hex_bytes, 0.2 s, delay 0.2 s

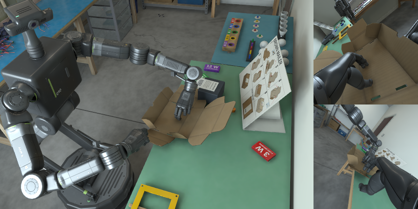R -151 917 695, 22 90 37, 47 -43 77, 45, tips 15 17 124, 24 77 126, 6 77 125, -10 40 66, -22 39 60. L 36 1007 935, -9 100 3, 44 1 90, 44, tips 15 -17 125, 24 -77 125, 6 -76 125, -10 -40 66, -21 -39 60. Base. Camera 1825, -6 70 71, 100 9 0

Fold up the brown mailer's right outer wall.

80180A90A80080080089A8008008008008008008008008008008008008008008008017FC7FE80080080081A800800800800800800800800800800800800800800800800800800
